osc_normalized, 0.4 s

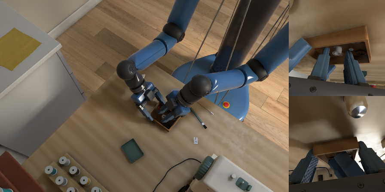R 570 -71 24, 0 64 -77, -100 0 0, 80. L 572 -31 25, 49 -31 -82, 54 84 0, 30. Camera 878 144 916, -33 -30 -90, -63 78 -3

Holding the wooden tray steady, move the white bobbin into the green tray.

[0.000, 0.000, 0.000, 0.000, 0.000, 0.000, -0.63, 0.001, 0.000, -0.003, 0.000, 0.000, 0.000, 0.49]
